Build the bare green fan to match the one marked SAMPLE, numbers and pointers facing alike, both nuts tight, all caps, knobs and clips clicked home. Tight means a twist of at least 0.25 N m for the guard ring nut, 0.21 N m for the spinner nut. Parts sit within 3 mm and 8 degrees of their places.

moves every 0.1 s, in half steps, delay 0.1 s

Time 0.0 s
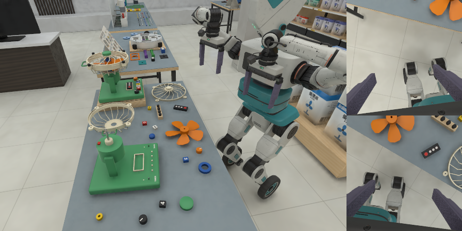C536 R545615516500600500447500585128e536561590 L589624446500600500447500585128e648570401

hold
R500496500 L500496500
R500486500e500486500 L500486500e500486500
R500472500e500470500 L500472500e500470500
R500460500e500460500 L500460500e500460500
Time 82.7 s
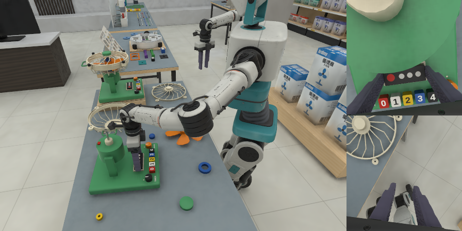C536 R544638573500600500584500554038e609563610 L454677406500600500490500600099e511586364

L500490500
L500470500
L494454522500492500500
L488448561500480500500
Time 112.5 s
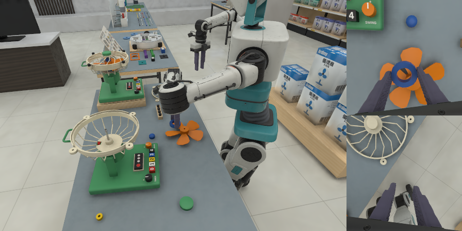C536 R537638569500600500580500560038e600563610 L492658455500600501460499592056e498577379

L438396449499432498500e526454464
L436396450497432500500
L436396450497432500500
L438396449500432500500
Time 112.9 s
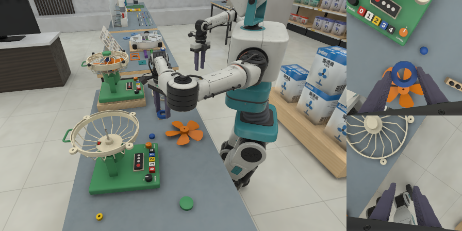C536 R537638569500600500580500560038e600563610 L479635444500600500420500560056e503569373

L437400447500432500500
L425420441498432501500
L412446430498432501500
L402472423498432501500e500488503
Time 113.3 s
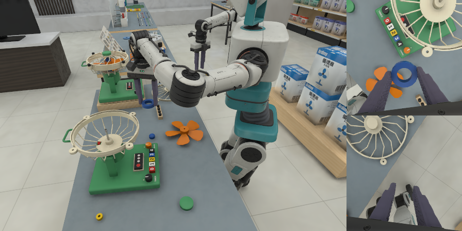C536 R537638569500600500580500560038e600563610 L463615432501600501401500511056e505565371

L398492418498434501500e493490510
L395506418497434502500e484492522
L395514418497436502500
L407522427497450502500
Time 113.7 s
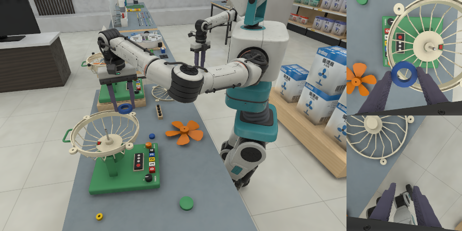C536 R537638569500600500580500560038e600563610 L441613414501600501408502461056e502563376

L428534441497466502500
L458538466496482505500
L483534487
L496522498
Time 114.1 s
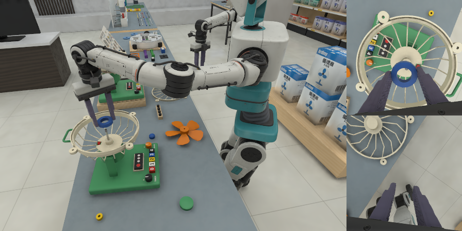C536 R537638569500600500580500560038e600563610 L428620404500600501419500441056e499565380

L498508501500502500500
hold
hold
L500532500
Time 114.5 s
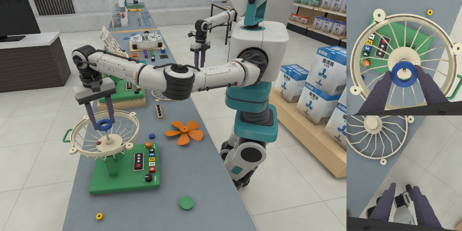C536 R537638569500600500580500560038e600563610 L428622404500600501419500442056e499565380

L500564500
L499576498
L500568500
L500548500e502510496
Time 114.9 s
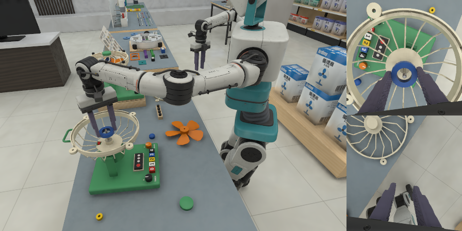C536 R537638569500600500580500560038e600563610 L428635404500600500419500442056e499571378

L500528500
L498514501
L500510500
L500506500
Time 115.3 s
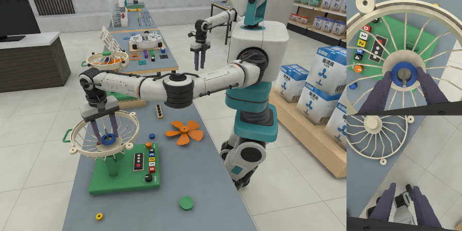C536 R537638569500600500580500560038e600563610 L428640404500600500419500442056e499572378

hold
hold
L500504500500546500500
L500504500498594501500
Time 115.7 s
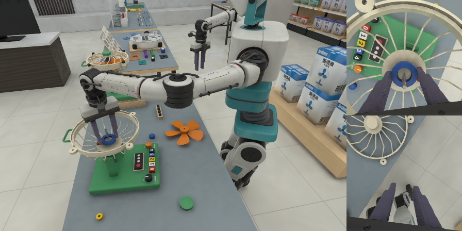C536 R537638569500600500580500560038e600563610 L428641404500600500412500453056e499572378

L500504500498610501500
L500504500498612501500
L500504500498614501500e500494500
L500504500500612500500
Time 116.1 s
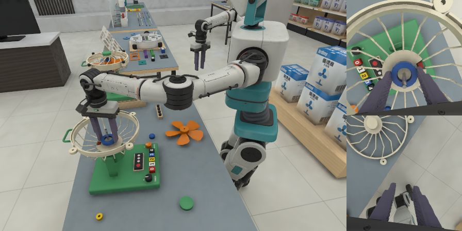C536 R537638569500600500580500560038e600563610 L428641404500600500406500534056e499572378

L500504500500612500500
L500504500500612500500
L500504500500612500500
L500504500500612500500
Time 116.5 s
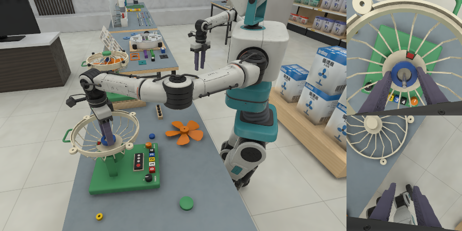C536 R537638569500600500580500560038e600563610 L428641404500600500463500593056e499573378

L500502500500612500500e498498501
L500502500498612501500
L500502500498612501500
L500502500498610501500
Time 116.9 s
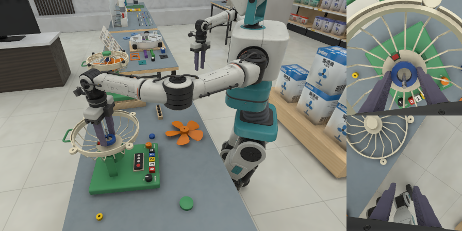C536 R537638569500600500580500560038e600562610 L428641404499600500546500589056e499573378

Re499500498 L500502500497610500500e500496503
L500502500497612500500
L500502500498612501500
L501502502500610500500
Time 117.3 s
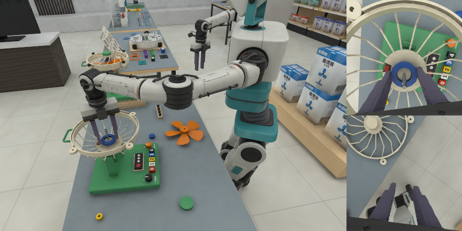C536 R537638569500600500580500560038e600562610 L428641404500600500597500525056e499573379

L501502502500610500500e500498500
L501502502500612500500
L500502500500612500500
L500502500500610500500
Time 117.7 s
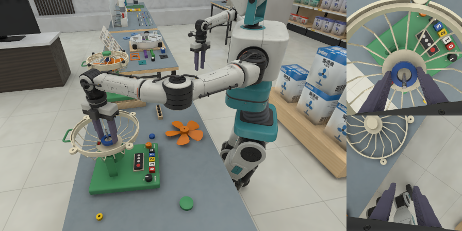C536 R537638569500600500580500560038e599562610 L428641404500600500583500444056e499574379

Re500502500 L500502500500610500500e502496499
L500502500500612500500
L500502500500612500500
L500502500500602500511
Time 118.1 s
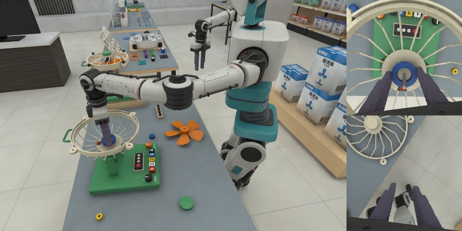C536 R537638569500600500580500560038e600562610 L428641404500600500514500401056e499574378

L500502500500564500500
hold
hold
L500498500500500500500
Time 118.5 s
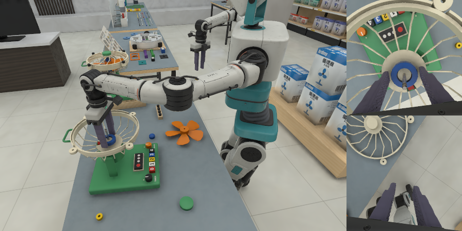C536 R537638569500600500580500560038e600562610 L428641404500600500485500401067e499574378

hold
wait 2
L498500501500452500500e500496503
L498500501500402500500
L500500500500384500500
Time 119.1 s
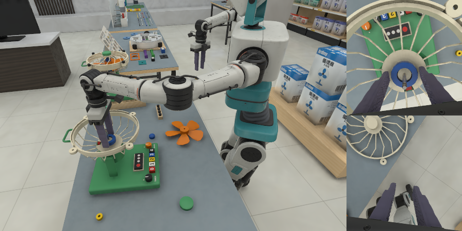C536 R537638569500600500580500560038e600562610 L428641404500600500510500401067e499574379

L502502499500384500500e500498500
L499500498500384500500
L500498500500386500500
L501500502500386500500e500498500
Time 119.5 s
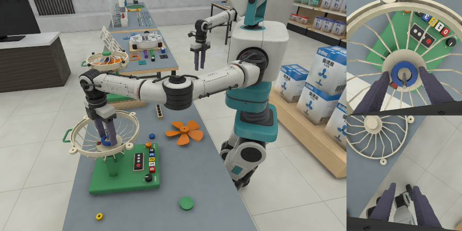C536 R537638569500600500580500560038e600562610 L428641404500600500589500454067e499574379

L500502500500384500500
L500500500500384500500
L502500499500384500500e500496500
L500500500500384500500
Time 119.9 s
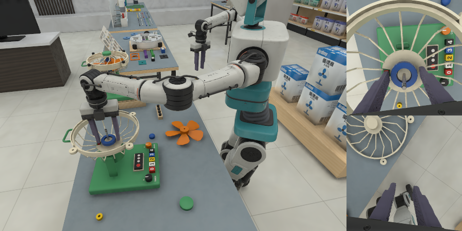C536 R537638569500600500580500560038e600562610 L428641404500600500592500539067e499573378

L500500500500384500500
L500502500500386500500
L500500500500386500500e497498502
L500500500500384500500
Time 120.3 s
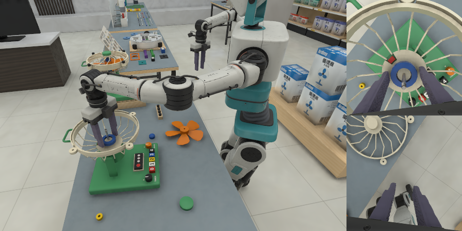C536 R537638569500600500580500560038e600562610 L428641404500600500529500596067e499573378

L500500500500384500500
Re499500498 L500500500502384499500e500496500
L500500500502384499500
L500498500500386500500
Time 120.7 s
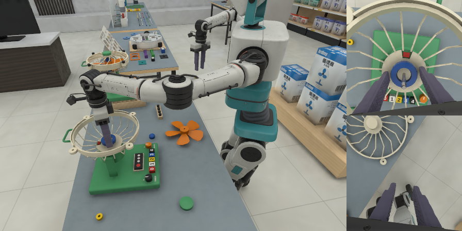C536 R537638569500600500580500560038e599562610 L428641404500600500444500583067e499573379

L500500500500386500500
L502502499500384500500e502496499
L500500500500384500500
L500498500500384500500
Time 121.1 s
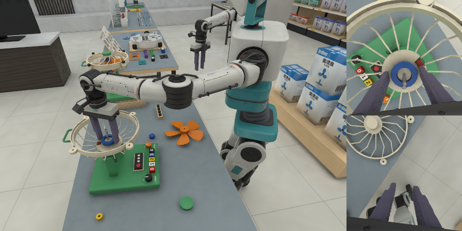C536 R537638569500600500580500560038e600562610 L428641404500600500402500521067e499573379

L500500500500384500500
L500502500500386500500e500498500
Re501508502 L500500500500394500460
L500498500500434500460
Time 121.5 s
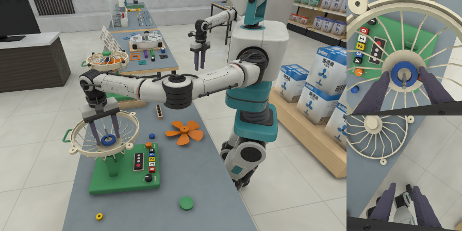C536 R537638569500600500580500560038e600562610 L428641404500600500427500432067e498573379

L500500500500476500460
hold
L500500500498500501490
L500500500500500500490
L500500500500500500490
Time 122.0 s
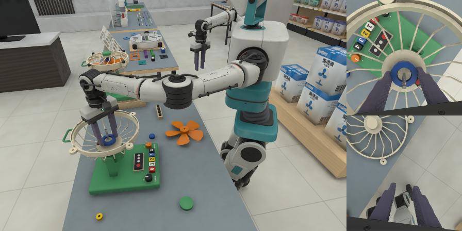C536 R537638569500600500580500560038e600563610 L428641404501600500435501424057e498573379

hold
hold
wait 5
L500500500500550500500
L500500500500598500500e500498500
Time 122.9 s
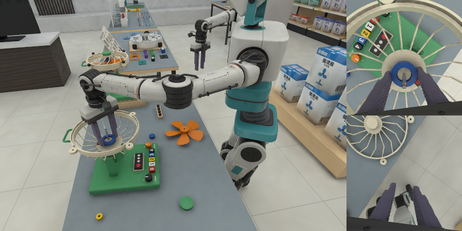C536 R537638569500600500580500560038e600563610 L428641404500600500431500428057e498573379

L500500500500614500500
L500500500500616500500
Re502500499 L500500500500616500500e502498499
L500500500500616500500
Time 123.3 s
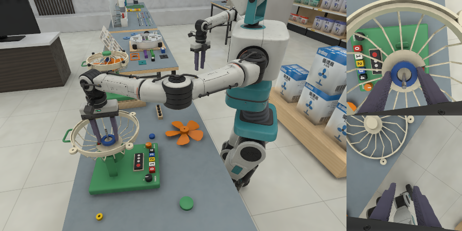C536 R537638569500600500580500560038e600562610 L428641404500600500400500506057e499573379

L500500500500616500500
L500500500500616500500
L500500500500616500500e500498500
L500500500500614500500
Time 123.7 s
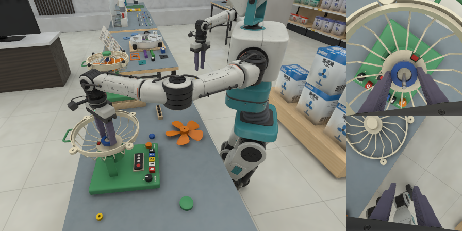C536 R537638569500600500580500560038e600562610 L428641404500600500441500581057e499573379

L500500500500614500500
L500500500500616500500e500498500
L500500500500616500500
L500500500500616500500
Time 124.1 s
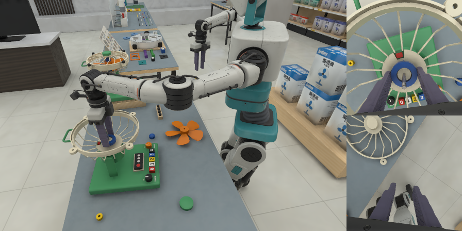C536 R537638569500600500580500560038e600562610 L428642404500600500513500599057e499573378

L500500500500616500500
L500500500500616500500e498498501
Re501506502 L501500502500616500500
L501500502500616500500
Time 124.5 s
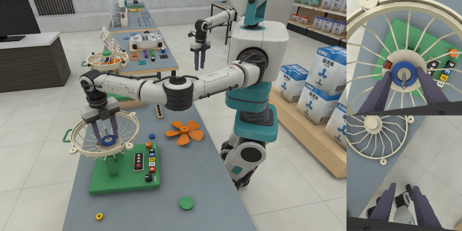C536 R537638569500600500580500560038e600562610 L428642404500600500585500553057e499573378

L501500502499616498500
L501500502500616500500e497498502
L501500502500616500500
L501500502500616500500
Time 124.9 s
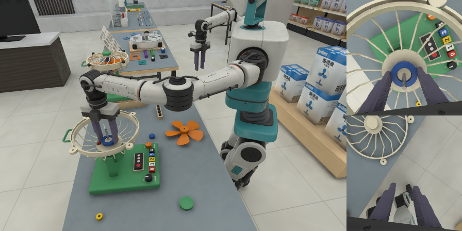C536 R537638569500600500580500560038e599562610 L428642404500600500591500458057e499574378

Re499500498 L501500502500616500500e500498503
L501500502500616500500
L501500502500616500500
L501500502500606500510
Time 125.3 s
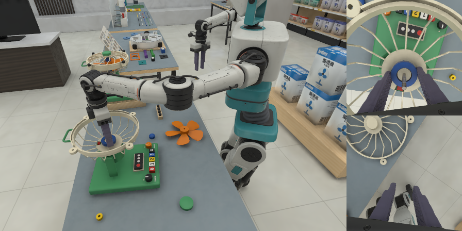C536 R537638569500600500580500560038e600562610 L428642404500600500526500403057e499574378

L501500502500566500500
L501500502500524500500
L500500500
hold
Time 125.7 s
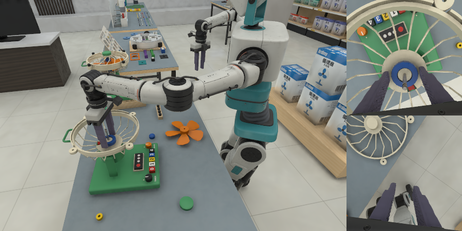C536 R537638569500600500580500560038e600562610 L428642404500600500485500401067e499574378

hold
hold
L500500500500450500500e501492502
L500500500500402500500
L500500500500386500500
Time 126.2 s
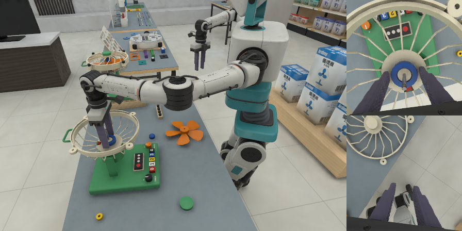C536 R537638569500600500580500560038e600562610 L428642404500600500521500402067e499573378

L502500499499384498500
L500500500500384500500e498498501
L498500501500386500500
L500500500500384500500
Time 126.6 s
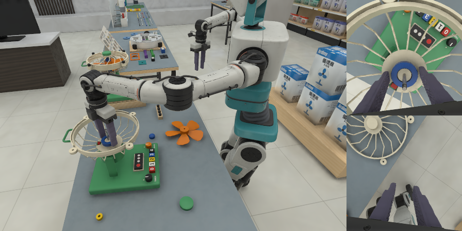C536 R537638569500600500580500560038e600562610 L428642404500600500589500454067e499574378

L500500500500384500500e498498501
Re497506500 L502500499500384500500
L500500500500384500500
L500500500500386500500e501496502
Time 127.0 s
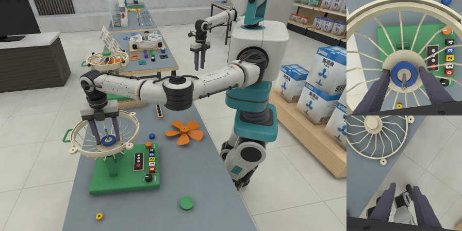C536 R537638569500600500580500560038e600563610 L428642404500600500592500540067e499574378

L500500500500386500500
L500500500500384500500
L500500500502384499500
L501500502502384499500e497498502
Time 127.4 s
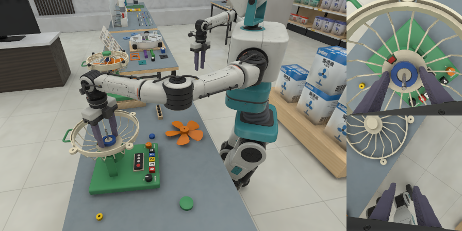C536 R537638569500600500580500560038e600563610 L428642404500600500528500596067e499574378

L500500500500384500500
L500500500500384500500
L502500499500386500500e500498500
L500500500500386500500
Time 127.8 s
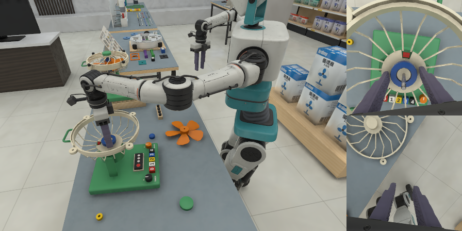C536 R537638569500600500580500560038e600563610 L428642404500600500444500583067e499573379

L500500500500384500500
L500500500500384500500e501496502
L500500500500384500500
L500500500500384500500
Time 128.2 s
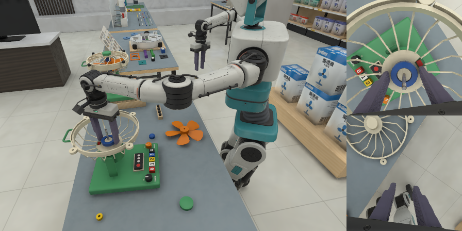C536 R537638569500600500580500560038e600563610 L428642404500600500400500510067e499573379

L500500500500384500500
L500500500501386502500e500496497
L500500500500394500460
L500500500500432500460
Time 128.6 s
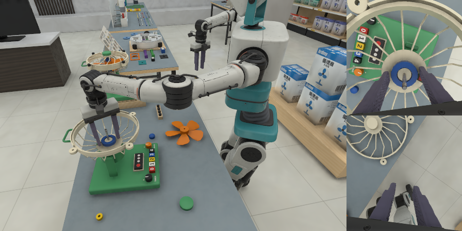C536 R537638569500600500580500560038e600563610 L428642404500600500427500431067e499573379

L500500500500476500460
L500500500500498500460
L500500500500502500490
L500500500500500500490
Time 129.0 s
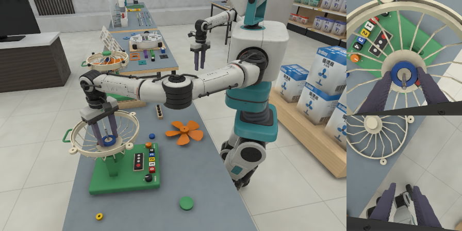C536 R537638569500600500580500560038e600563610 L428642404500600500435500424057e498573379

L500500500500500500490
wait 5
L500500500500550500500
L500500500500598500500
Re500502500 L500500500500614500500e502496499
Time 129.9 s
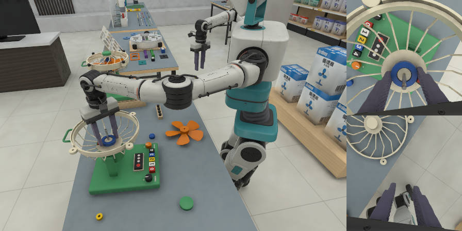C536 R537638569500600500580500560038e600563610 L428642404500600500412500452057e498573379

L500500500500614500500
L500500500500616500500
L500500500500616500500
L500500500500616500500e498498501
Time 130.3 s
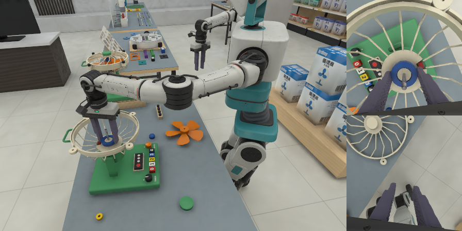C536 R537638569500600500580500560038e600563610 L428642404500600500404500527057e499573379

L500500500500616500500
L500500500500616500500
L500500500500616500500
L500500500500616500500e498498501
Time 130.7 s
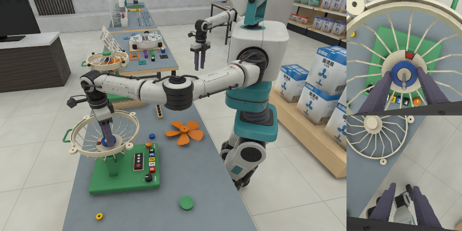C536 R537638569500600500580500560038e600563610 L428642404500600500470500595057e499574378

L500500500500616500500
L498500501500616500500
Re499500498 L498500501500616500500e500498503
L498500501500616500500
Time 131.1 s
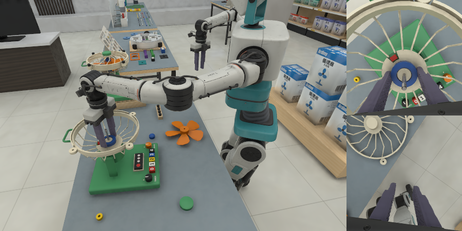C536 R537638569500600500580500560038e599562610 L428642404500600500554500584057e499573378

L498500501500616500500
L500500503500616500500
L501500502500616500500e498498501
L501500502500616500500
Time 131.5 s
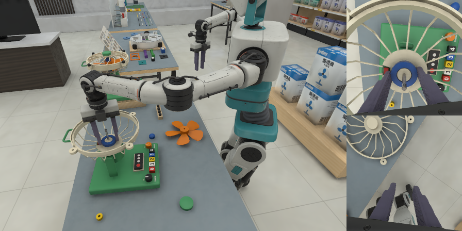C536 R537638569500600500580500560038e600562610 L428643404500600500599500512057e499574378

L501500502500616500500
L501500502500616500500e500500503
L501500502500616500500
L501500502500616500500
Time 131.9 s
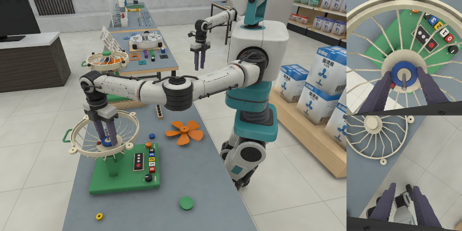C536 R537638569500600500580500560038e600562610 L428643404500600500579500439057e499574378

Re499500498 L501500502500616500500e500498500
L501500502500614500500
L501500502500606500510
L501500502500568500500
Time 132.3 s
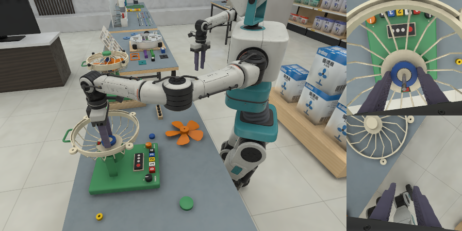C536 R537638569500600500580500560038e600562610 L428643404500600500496500400057e499574378

hold
hold
hold
L500500497500500500500
